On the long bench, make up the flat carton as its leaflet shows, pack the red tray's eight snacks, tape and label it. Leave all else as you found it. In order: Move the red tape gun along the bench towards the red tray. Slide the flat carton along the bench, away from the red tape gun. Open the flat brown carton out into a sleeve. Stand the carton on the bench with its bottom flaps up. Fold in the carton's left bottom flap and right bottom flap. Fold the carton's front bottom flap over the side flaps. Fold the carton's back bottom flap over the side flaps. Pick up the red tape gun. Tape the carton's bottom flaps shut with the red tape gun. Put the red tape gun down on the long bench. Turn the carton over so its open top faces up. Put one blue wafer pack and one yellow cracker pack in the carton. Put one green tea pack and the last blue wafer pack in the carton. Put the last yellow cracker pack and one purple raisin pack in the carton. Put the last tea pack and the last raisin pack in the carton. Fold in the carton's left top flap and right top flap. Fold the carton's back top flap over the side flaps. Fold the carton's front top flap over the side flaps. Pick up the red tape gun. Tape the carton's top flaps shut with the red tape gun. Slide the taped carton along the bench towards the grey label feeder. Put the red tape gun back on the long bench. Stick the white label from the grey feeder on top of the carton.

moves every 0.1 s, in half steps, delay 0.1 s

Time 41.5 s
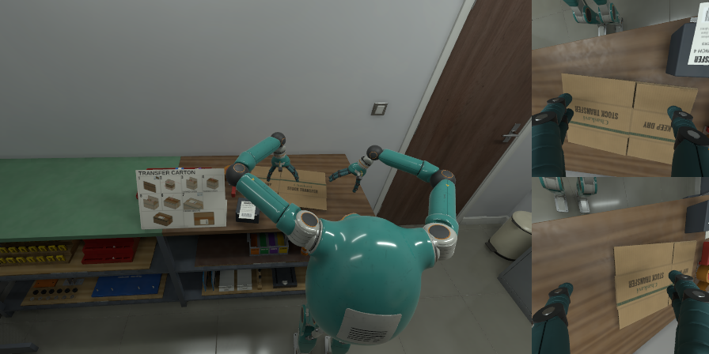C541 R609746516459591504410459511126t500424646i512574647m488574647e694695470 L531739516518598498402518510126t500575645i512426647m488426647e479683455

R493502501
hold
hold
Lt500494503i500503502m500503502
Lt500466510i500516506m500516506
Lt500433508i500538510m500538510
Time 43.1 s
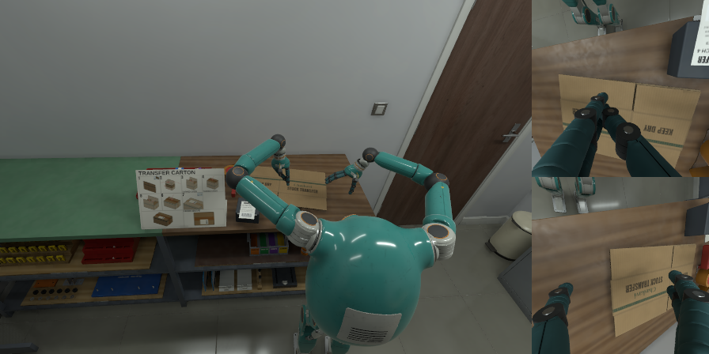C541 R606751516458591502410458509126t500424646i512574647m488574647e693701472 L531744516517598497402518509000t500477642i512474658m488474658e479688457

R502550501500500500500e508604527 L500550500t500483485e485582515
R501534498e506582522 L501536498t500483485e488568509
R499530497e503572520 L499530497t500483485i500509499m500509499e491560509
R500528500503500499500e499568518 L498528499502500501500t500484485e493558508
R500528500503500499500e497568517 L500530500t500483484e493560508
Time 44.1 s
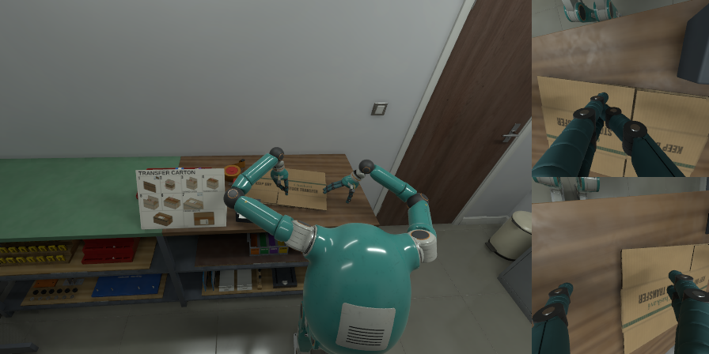C541 R606767516458591504410458509126t500424646i512574647m488574647e693742483 L531759516517598499402517510000t500477641i512474658m488474658e474723463

Lm500508500
Lt500487487
R490502506 L495506509t500486487
R471500518501500503500 L485514526500502496500t500487487m500507499
R454498534500502504500 L475522548499502493500
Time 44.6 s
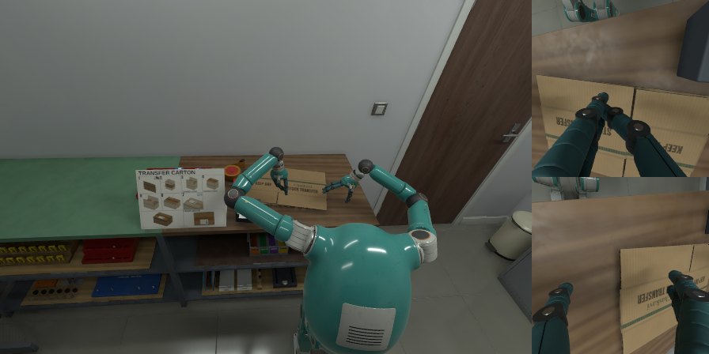C541 R605767517458591504410458509126t500424646i512574647m488574647e692742483 L530760518518598498402518510000t500479641i512475658m488475658e474724463

R436496544500502504500 L466528566499502490500t500486486
R425496552502502505500 L460532576498504487500t500486487m500506500
R418494557502502505500 L456536583500504488500i500507499m500507500
R418496557502502505500 L457538581500502488500m500506500
R424502554502502505500 L462542572499502490500t500487488i500506500m500508499
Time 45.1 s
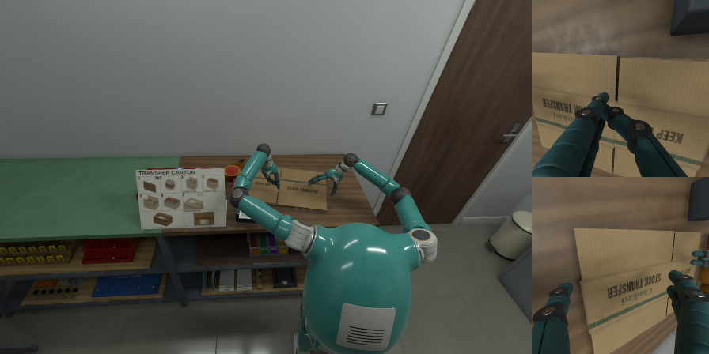C541 R585765530454589505412454510126t500424646i512574647m488574647e674740489 L520768537528596496405529512000t500479640i512475658m488474658e479731470

R438512545502502505500 L470546557499502493500
R454526534502502505500 L481548538502502497500i500505500m500507499
R470536520 L490546522t500488488m500505500
R486536508 L494540510501500498500
R496534503 L498532503i500508499
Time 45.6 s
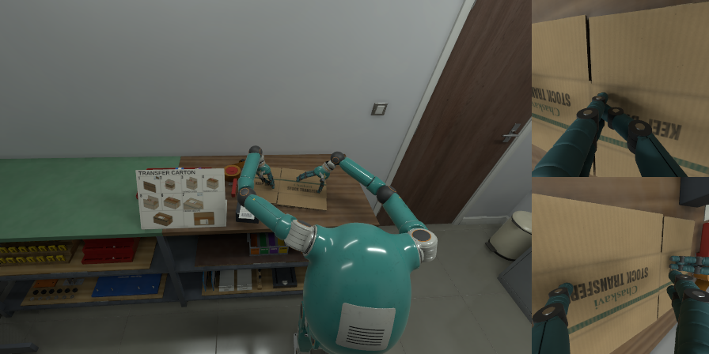C541 R572771540451587505414450511126t500424646i512574647m488574647e657739490 L514781549534594495407534514000t500479640i512474658m488475658e487737478

R499534502 L500526500i500507499
R503534502 L503528499t500488490i500508499m500509499
R507532504 L509530500t500488489i500509499m500511499
R517528507498498503500 L519532499497498505500t500489490i500512499m500513498
R529526509499496506500 L533532498497496505500i500514499m500514499
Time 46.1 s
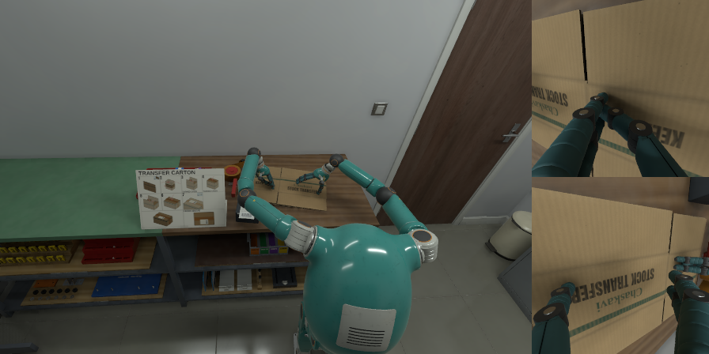C541 R572774540453588506413452510126t500428647i512574647m488574647e656740490 L514782549536593496408537514000t500478639i512475658m488475658e487739478

R546528517499496506500t500495498 L549534498497496505500t500489490i500514498m500515498
R560528520499494506500t500490496 L564534500497494505500i500515497m500514498e503512502
R571526521499492506500t500485494 L573534497496494507500t500488490i500518496m500517496
R579526524500492504500t500479492e559514494 L580534497497492505500t500487488i500517496m500513498
R580524522498492503500t500479492 L580536497498490508500t500487488i500520496m500505499
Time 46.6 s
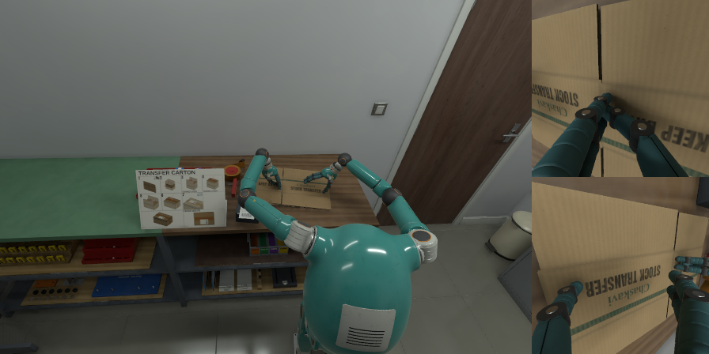C541 R585774542451587504413451505120t500437649i512574647m488574647e664742490 L527781548537593497408537509000t500481640i512481657m488480657e488740478

R584526522499490502500t500476491 L584538494499490506500t500484485i500518496m500501500
R582524521498490503500t500479491 L582538493498490508500t500488489i500521496m500507499
R497504505500500500500t500479490 L499504506500500500500i500516496m500505500
R466502499t500483491 L469504510t500487489i500512496
Rt500495497 Lt500487490i500512496m500504500
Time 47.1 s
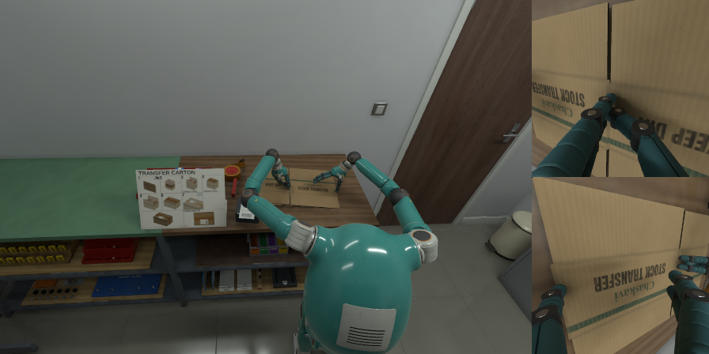C541 R595775545452588501412452500126t500415640i512574647m488574647e672742489 L537780548538593499407538504000t500481640i512487656m488478658e490741480

Rt500500501 L501504498501500503500t500485489i500505498m500501500
Rt500504503 Lt500485489i500498500m500504500
Rt500506503 L500504500t500486490i500502499
Rt500506503 L498504499i500505498
R497494498499500502500t500507503 L484500500500500509500t500488492i500503500m500507499
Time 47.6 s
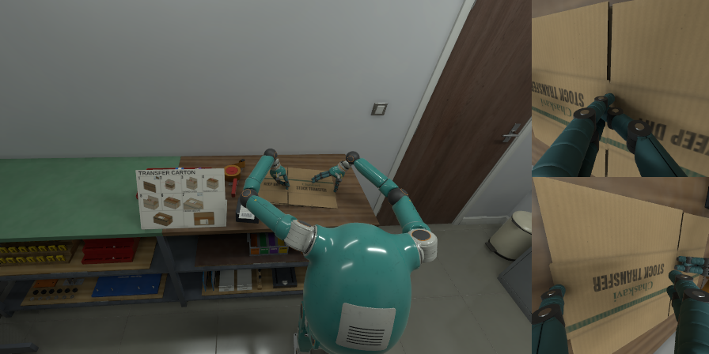C541 R595775545452588502412452501126t500417642i512574647m488574647e671742489 L536781548537593499407537504000t500478639i512484656m488474658e490741480

R494484499t500507503 L462494502501502519500t500487491i500504500m500508499
R483484497499502502500t500507503 L448490503503504527500t500486490i500505500m500509499
R471488495499504502500 L439488502502506533500t500487491i500509498m500511499
R469496494499506502500t500502501 L442488502501504535500t500485490i500509499m500512499
R469502494498506503500 L451492502500504532500t500486490m500512499
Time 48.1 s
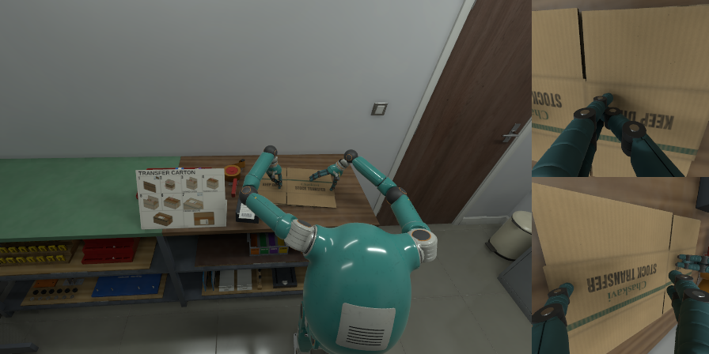C541 R590771544451587502413451503126t500425646i512574647m488574647e669740490 L524779549516599499402516507000t500476640i512482656m488474658e489737480

R473506494t500499500 L467498502502502533500t500487491i500510499m500511499
R480510495499504502500 L483502502503502536500t500488491i500510498m500511499
R488514498 L498506499503502536500t500489492
R494516499 L507510499503500536500
R497520501 L507512499501500526500t500490493i500509497
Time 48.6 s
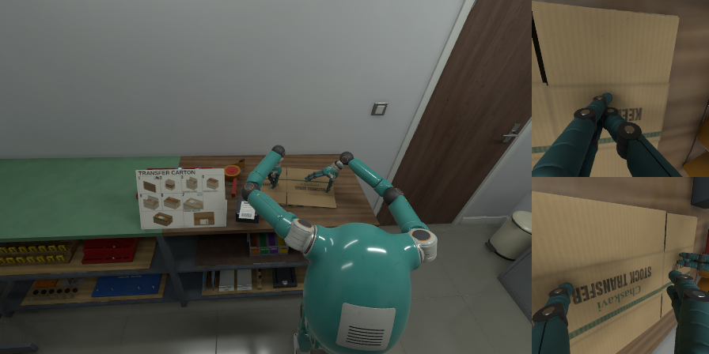C541 R585773543449586503414449506126t500424646i512574647m488574647e666742490 L517778549483599502402483509000t500475641i512480657m488473658e491733483

R500532500t500501500 L503522499m500510499
R503536502 L502526501i500510496m500512499
R510534503496498503500 L507528499497498501500i500507498m500513499
R523530508 L519528499496496503500i500506499m500515498e509500508
R539528513497496505500 L536528497496496503500t500491493e515492513
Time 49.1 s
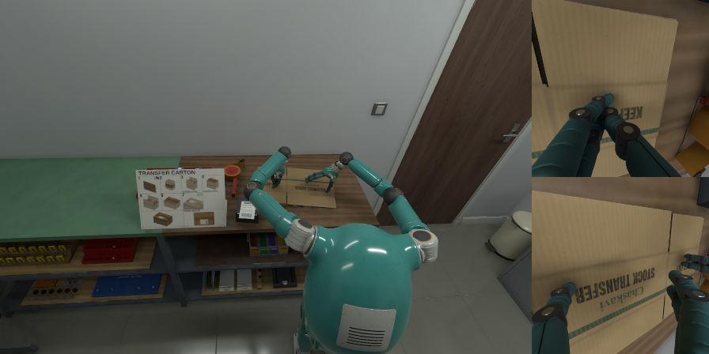C541 R586774543452588503413452505126t500429647i512574647m488574647e665741490 L519778548476597504403476507000t500476642i512483655m488478658e494733484

R556530518499494506500t500492497 L553524495495494502500t500491494i500505500m500513497e524496518
R570528519499492506500t500487496 L566522496496492500500i500505500m500513496e531494522
R575526517499492506500t500483494 L574522496496492500500t500489492i500505500m500513496e536494522
R577526518497492505500t500481493 L575520494497492501500t500489493e539492524
R577526518498490503500t500479492 L572520495497492501500i500505500m500505499e540494523
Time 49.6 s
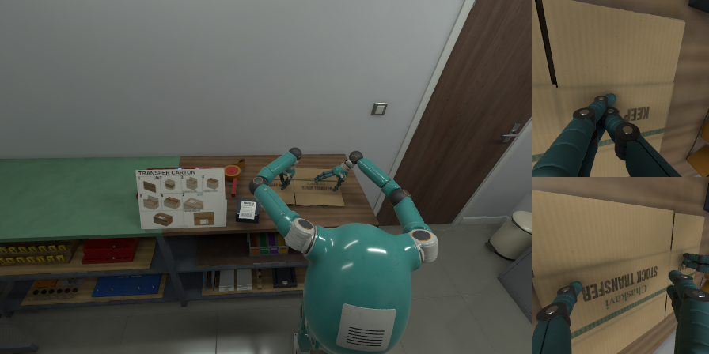C541 R601774546450587500413450499121t500436649i512574647m488574647e674742489 L534778547475597501403475501000t500477643i512486655m488487655e500730489

R575526517498492503500t500478491 L569522495498492499500t500488492m500503500e540498523
R567526515498494503500t500478490 L559524497498492499500i500507500m500503500e534494517
R559528513496494503500t500478490 L550524496497494501500i500508499e532496516
R548528513496496503500t500477489 L542522498498496499500i500509499
R534528510496498503500 L533524498497498498500i500506500m500502500
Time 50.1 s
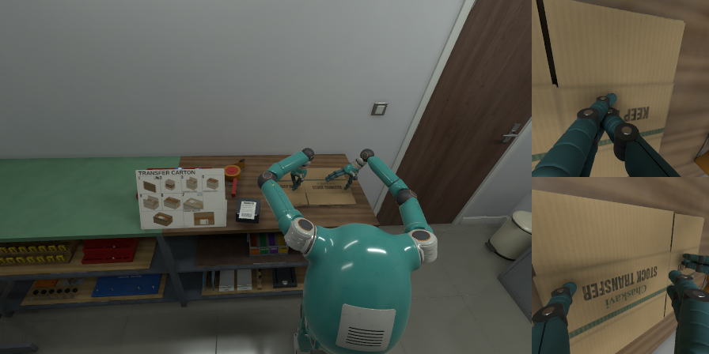C541 R616774549450587497414450493126t500427647i512574647m488574647e681741487 L550778545474597499404474494000t500477643i512486656m488485656e510726495

R524528507t500483490 L516524500
L511524501498500499500t500487491i500510499
R513516505 L509516500
R513498505t500485492 L508504502i500510498
R518488505497500505500t500490495 L493498501499500490500i500512497m500503500e478508490
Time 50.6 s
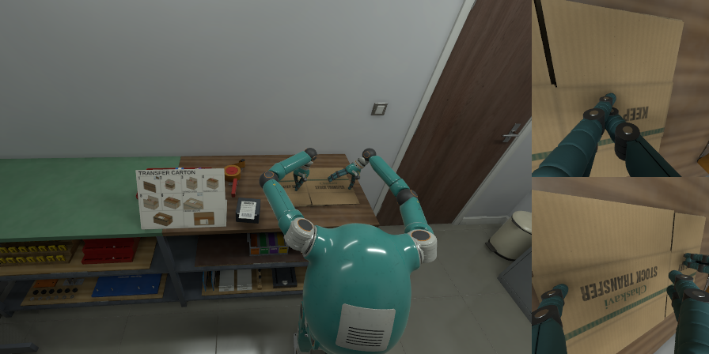C541 R619774549451587496413451493126t500416641i512574647m488574647e682741487 L553778545475597499403475494000t500478643i512485657m488484656e513726496

R521482503t500498499 L469490499501498473500i500510498
R525480500t500504503 L453486494502498464500i500509498
R532482500t500512507 L453488494502500464500
R542486503t500513507e524484495 L454494497502500464500
R544490507500500500500t500510505 L450498499503500463500m500505499
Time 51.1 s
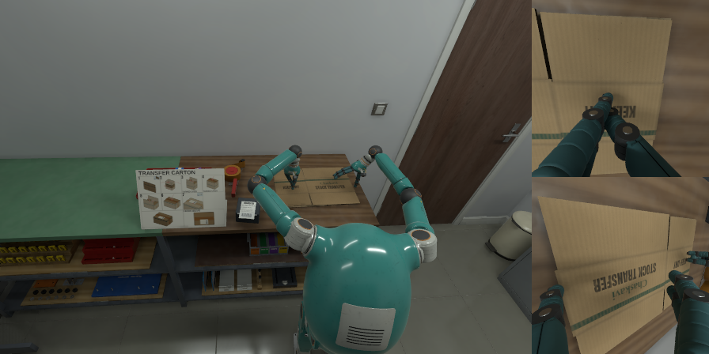C541 R627769550450586495414449493126t500417642i512574647m488574647e685739487 L544775544501600500400501493000t500477643i512481657m488482657e499727488

R541492505t500505502 L440502496503500463500
R535492503 L430508495502500464500t500488492i500509498
R530496503t500501500 L427512496502500464500i500509497m500504499
R524500502 L429514497501500466500t500489492m500504498
R520500502 L436514496501500470500t500490493i500509496
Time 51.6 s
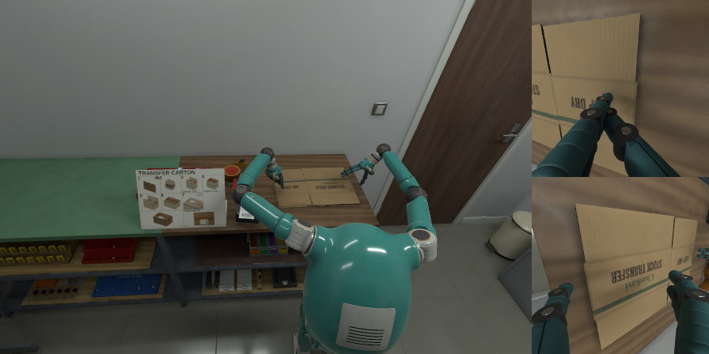C541 R637766551450586495414449493126t500425645i512574647m488574647e689736486 L526776543535594502406535494000t500476642i512482657m488481657e482729474

R515500502 L445512496502500476500t500491494i500507496m500505498
R511500501 L465508497502500485500t500492494m500505498
R504502500 Li500505497m500505497
L500502500t500493495
L502502501500500500500t500493495i500504497
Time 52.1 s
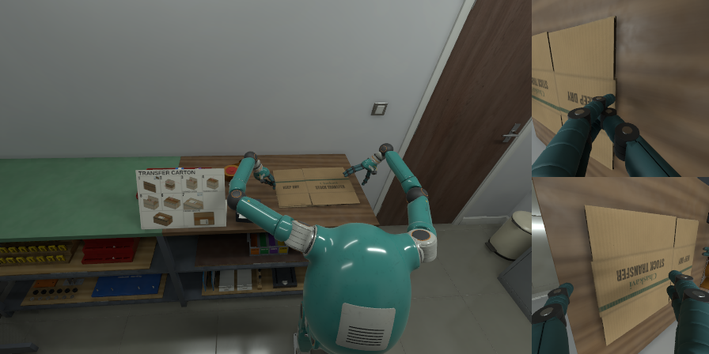C541 R640766551450586495414449493126t500425645i512574647m488574647e691735485 L517777543549587503413549494000t500474641i512485653m488482654e477731467

Lm500505499
Lm500505500
Lt500495496i500503498
R500502500 L501504498i500503498m500505500
hold
L500502500i500502499m500505499
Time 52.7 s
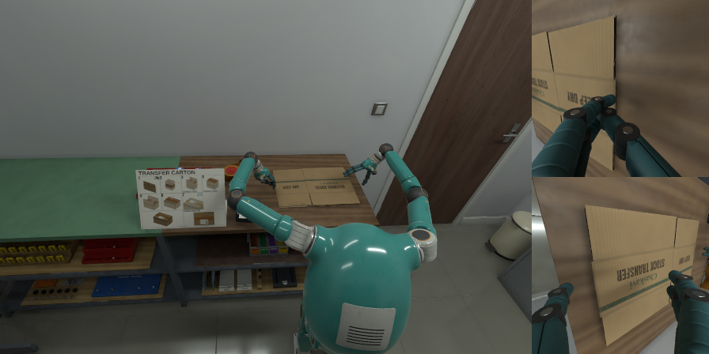C541 R640766551450586495414449493126t500425645i512574647m488574647e691735485 L517778543549587503413549494000t500474640i512486651m488481655e477731467

R500502500
Li500501500m500504498
R497506498 L498506499
R488520498 L494520494i500502501e496498495
R480532495500498500500 L489532491500498500500t500496497
R475538495 L485536489500496500500i500502500m500504500
R475536495 L485532489
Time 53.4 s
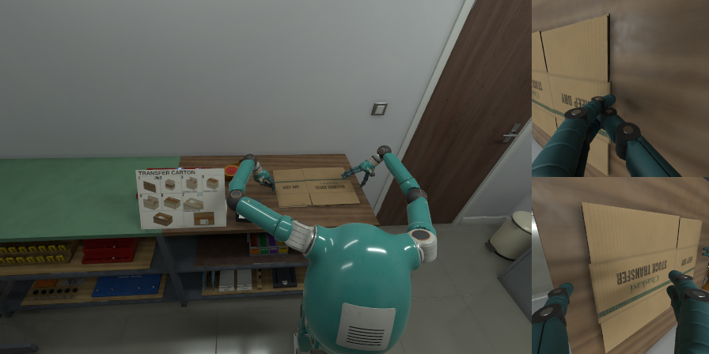C541 R637771551450586494414449492126t500425645i512574647m488574647e690738485 L516782542549587503413549494000t500473640i512485652m488481654e476731466

R481530496 L489526491m500504501
R486520497500498500500 L494522494
R488510498 L497524496t500494496i500503500
R485508498 L502528497t500493495
R482508499 L511528497496500503500i500506501m500506500
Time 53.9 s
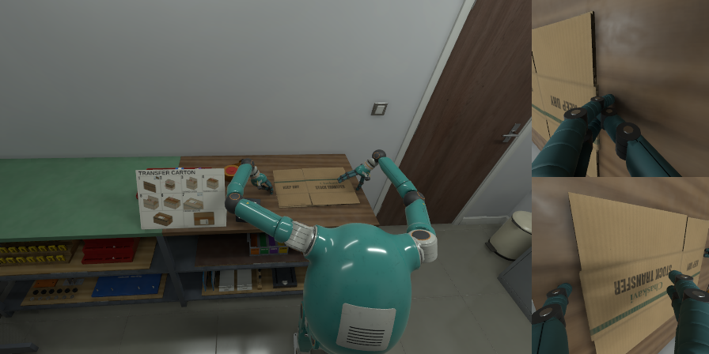C541 R633776550450587494414450491126t500423645i512574647m488574647e689741485 L514786540550587505414550493000t500474640i512484652m488480656e475733464

R479508500t500503502 L515528497t500492494i500507501m500507500
R479508500t500504502 L517530498i500507502
R481506501t500506503 L517532498t500490493m500508499
R483504502t500507503 L517534498497502501500i500508501m500507499
R480500503t500508503 L519534499499500497500t500490493i500509500
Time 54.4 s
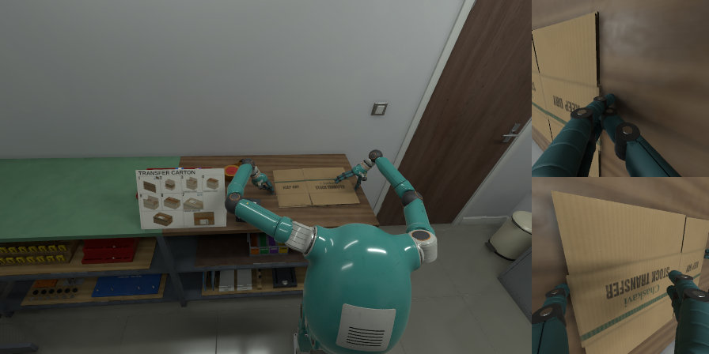C541 R629776549452587494413451491126t500421644i512574647m488574647e687742486 L515786540551586505414551492000t500475641i512485655m488481657e475733464

R478496502 L514532499i500512499
R477494501t500508503 L514532499i500513498
R474490501t500511504 L516532500i500512498m500506499
R470490499t500514506 L519532499i500516497m500507499
R468490500t500517507 L521532500i500516497m500508499
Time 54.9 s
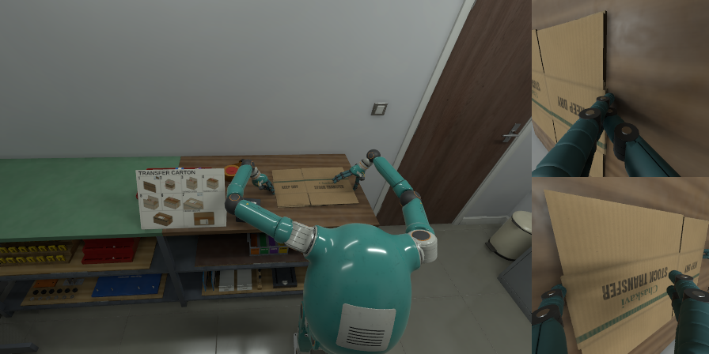C541 R625775549452587494413451492126t500417641i512574647m488574647e685741486 L516786540553584506416554492000t500476642i512484657m488483656e474734463

R468492500t500521509 Li500517496m500508499
R472494500t500525511 L521534500
R475496500t500529512 L521534500496502503500i500517496m500509499
Rt500533513
Rt500536513 Lt500487491i500517496m500509499
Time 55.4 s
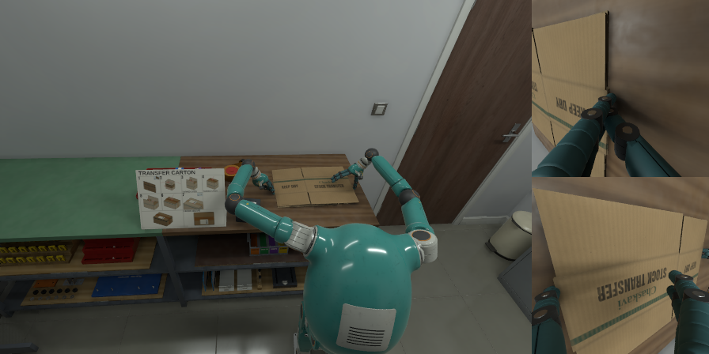C541 R623774549453588495412452492126t500411638i512574647m488574647e683741487 L517786540553585506416553492000t500478643i512486657m488485656e475734464

R477496501t500539513 Li500518496m500512498
R481486501t500541513 L519534499m500513497
R484478500t500542513 Li500518495m500514497
R484472500t500543512 L516534500497502501500i500520495
R481468501t500541511 L516534500497502498500i500521494m500514497
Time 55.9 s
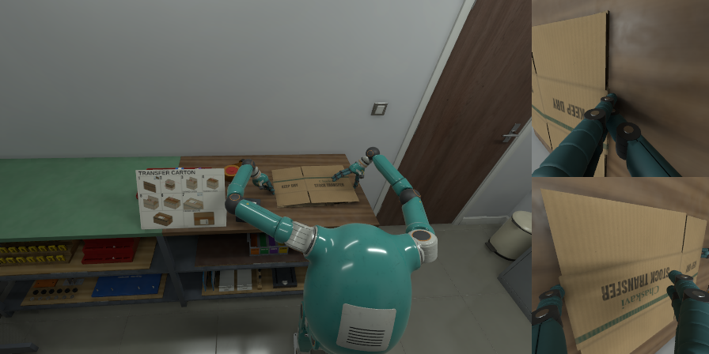C541 R625772549453588495412453492126t500418642i512574647m488574647e684739487 L517786540553585506416553492000t500480644i512487657m488487657e475734464

R478462502t500539509e496480503 L514534499497502498500m500515496
R475456500t500537508 L512532500498502499500i500520494
R470452499 L510530499
R466448499 L508526498i500519494m500515496
R458442497t500529505 L507520499496502503500
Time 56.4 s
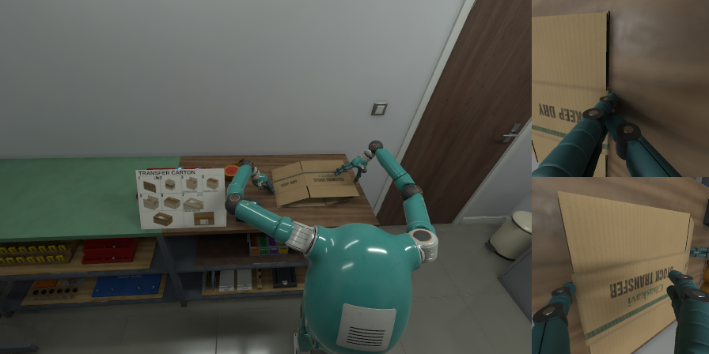C541 R625761549453588495412453492126t500430647i512574647m488574647e683732488 L517786540556583506417556493000t500479644i512488656m488487656e474734463

R455440498t500526505 L510514499m500516496
R458442497t500522504 L521510500i500520494
R468444496503498511500t500516503 L536508502m500517495
R492440493512498516500t500502500 L557508505i500520494m500516496
R509442489520498521500t500492499 L579510506500500500500m500508498
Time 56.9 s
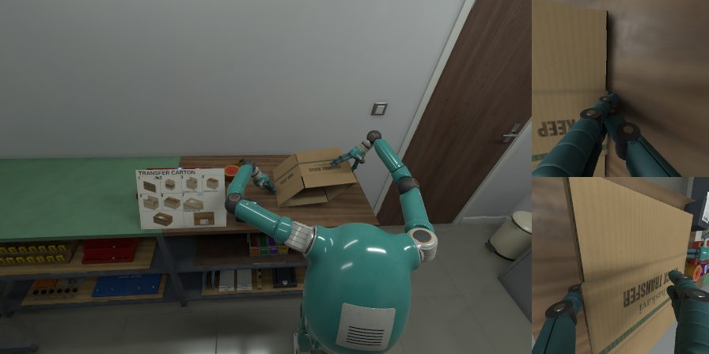C541 R617744548450587495414450491105t500452652i512574647m488574647e677724490 L519786541555583505417555492000t500479644i512489656m488487656e475734464

R516452488524498523500t500487498 L595510507505500496500m500505499e514512519
R516464488525498521500t500486497e563520478 L604512508508502491500i500520494e515516518
R514474487523498520500t500486496 L604514508511502485500m500505499e515524515
R508484486522496517500t500488496 L595514507513502485500i500521493m500504499
R496498486524496514500t500489496 L578514505513502485500i500522493
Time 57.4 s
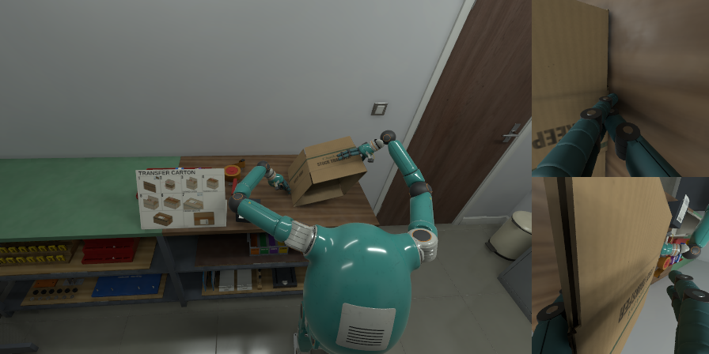C541 R620731545435575512425439477122t500435649i512574647m488574647e692727485 L543786543561579510421561496000t500478643i512488656m488485656e478738468

R480504487523498508500t500492497 L560516504513502485500m500503500
R460514489514498503500t500496498 L546516503514504483500i500522493m500502500
R442522493 L536516502513504482500m500503500
R430530495501500503500t500507503 L521516500512504484500m500505499
R423534494t500514507 L507516499512504486500i500523493m500505499
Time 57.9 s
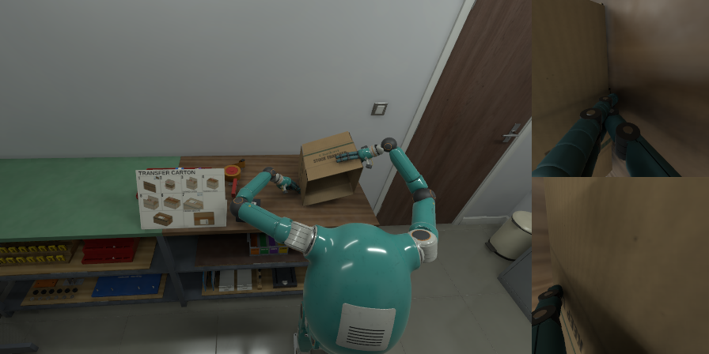C541 R614732542431569523428439466126t500413639i512574647m488574647e696734483 L555786545572567518431572506000t500478643i512489656m488488656e479744468

R430538495t500517508 L498516499
R441536494t500519508 L494512499504502497500i500525492m500505499
R448532494t500525512 Li500529491m500506499
R456526493t500531515 Li500531490m500508498
R464518494t500537517
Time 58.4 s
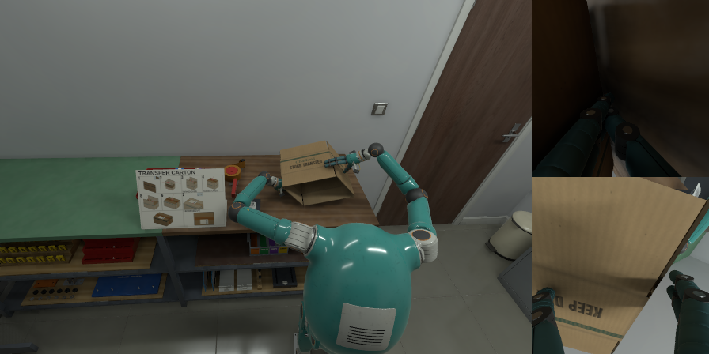C541 R602739541434570525426442467126t500406634i512574646m488574647e690736485 L553788545578559521438578511000t500478643i512484657m488485657e477748464

Rt500537515 Li500532489m500509498
Rt500521506 L505510498i500529490m500508498
Rt500509502 Li500530489m500505499
Rt500501500 Li500530489m500504499
Rt500495498 Li500531488
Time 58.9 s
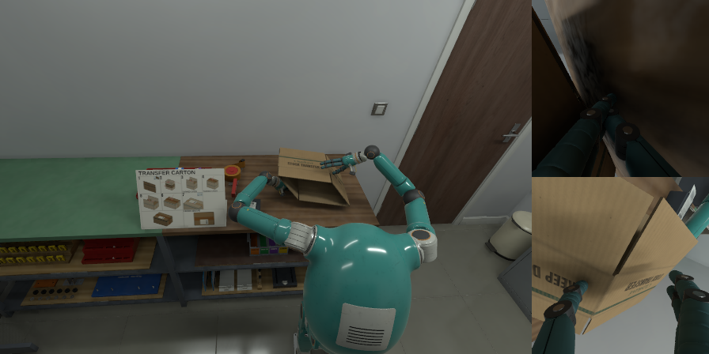C541 R597741540430568523429439465113t500444652i512574647m488574647e688739486 L554787544578560521438577512000t500478643i512487656m488485656e477748464

Rt500491497
R500502504t500489497 Li500532488
Rt500489497 Lm500503500
Rt500491497 Li500532487
Rt500493497 Li500533487m500503500
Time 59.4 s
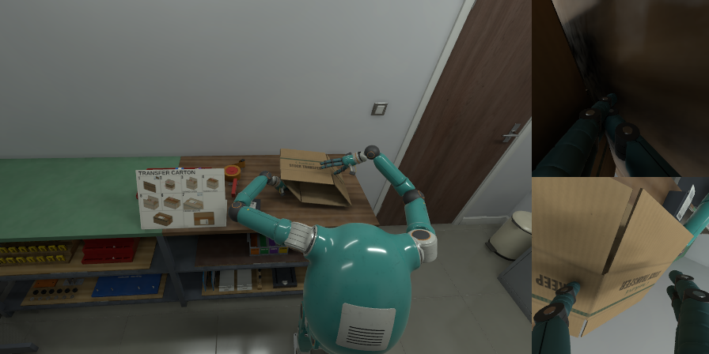C541 R597741540430568523429438465126t500431648i512574647m488574647e688739486 L554787544577560521437577512000t500477643i512488656m488484656e478748465

Rt500495498 Lm500505499
Rt500497498 Li500533487
Li500534487
Li500534486
R502498501 Lm500507499
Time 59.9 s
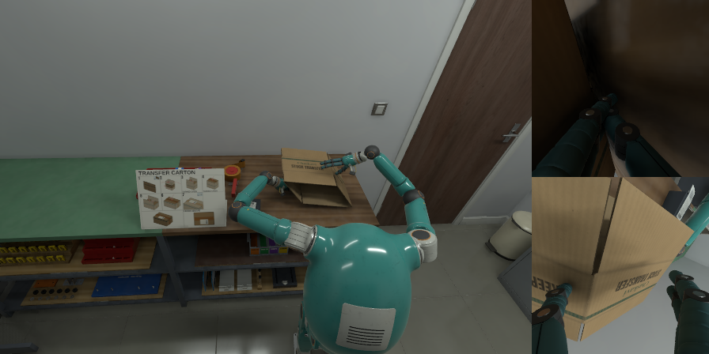C541 R597741540430568523429438465126t500423644i512574647m488574647e688739486 L554787544577560521437577512000t500477643i512488656m488484657e478748465

R519470504t500501501 Li500535486
R540440506 L503514499
R562438507 L516522500497500505500i500535485m500506499
R579452510t500502501e540470486 L530530501493500508500i500536485
R595466514497498501500e545476482 L530532501490498513500
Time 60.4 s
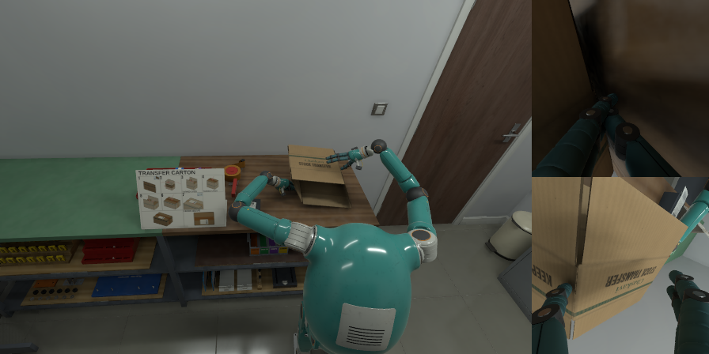C541 R605731541430568523429438466126t500424645i512574647m488574647e691734485 L555787545577560521437577511000t500478643i512489656m488483657e478748465

R602476518494498499500t500501501 L524530498485498519500
R602490523486500497500 L520530497483498522500
R596498522479502493500 L518526496483498522500
R573504493485504489500 L510512490490498522500
R546506455498504487500 L503492479498498520500i500535486e495464502
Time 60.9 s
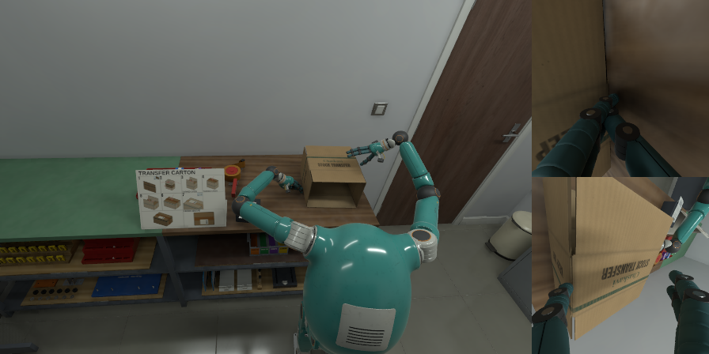C541 R632725545432571516428437472126t500425646i512574647m488574647e700727481 L558786545569571516428569502000t500478643i512490655m488483657e482744471

R538506425505506487500 L498464462506496522500
R536504410506506485500 L494438449511496525500i500527490
R538508407505506482500 L501432432511494525500i500505499
R538512411504504484500e564492439 L508442420509494525500i500499500
R539526419506504485500e562496434 L512448413510494526500i500499500
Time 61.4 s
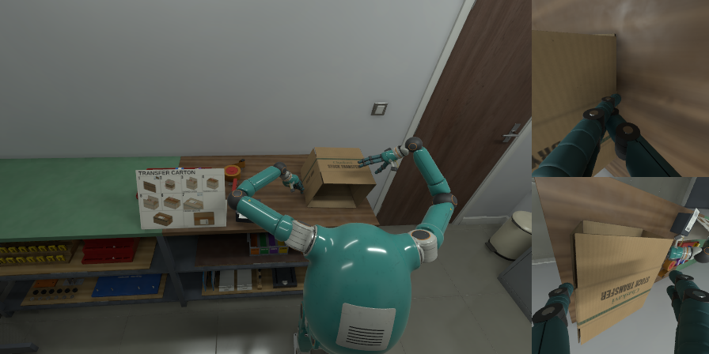C541 R644727525443579522418448475126t500425646i512574647m488574647e716728469 L558775534552582522415553501000t500478643i512492655m488484657e477729467

R537542427506506485500 L518450411511494525500m500506499
R527558451502504488500 L529458415511496522500m500506499
R518572476501504489500 L539470423508496523500m500506499
R511570492502502492500 L543482439505496519500m500505499
R509562496501502494500 L544488451506496515500i500501499m500505498
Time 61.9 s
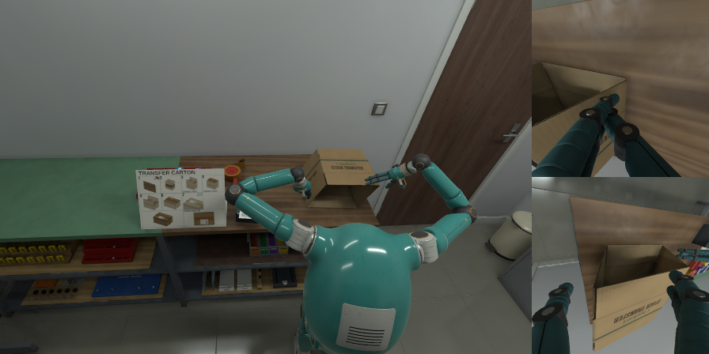C541 R653740509454584528411460477126t500425646i512574647m488574647e729730453 L564763511530589534405532501000t500476642i512490655m488482657e477720466

R509550496503502495500 L539494462505496512500t500490493i500501498m500508497
R506538497502502497500 L534498473503498511500t500490492i500501498
R504522497 L518500485502498505500t500491493i500500498m500506497
L505500496i500500498
L500500500500500500500t500491494i500500498m500505497
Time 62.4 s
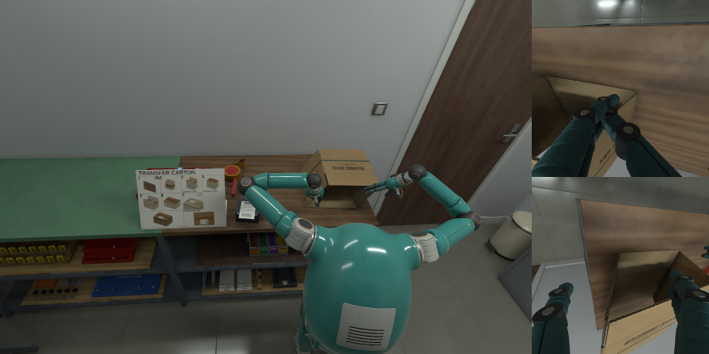C541 R655752508458586530410464477126t500425646i512574647m488574647e732734448 L573761501520590539402522499000t500475641i512491653m488484655e488721479

Li500499498
Lt500493494
Lt500495496i500498499m500504498
Li500498499m500504497
Lt500494496i500498499
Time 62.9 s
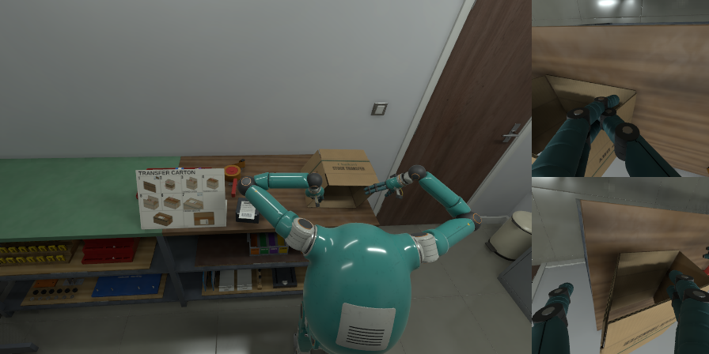C541 R655752508458586530410464477126t500425646i512574647m488574647e732734448 L573761502520590539402522499000t500473640i512491650m488484652e488721479

hold
Lt500495496
Lm500503498
Lt500496497
R500494500501500498500 L501496498t500496497i500498500
R501478498e497484498 L501480498e502488497
R501460498503500499500e494470494 L500462500502500501500m500502500e502476492
R501446498e493456492 L500448500503500499500e502462488
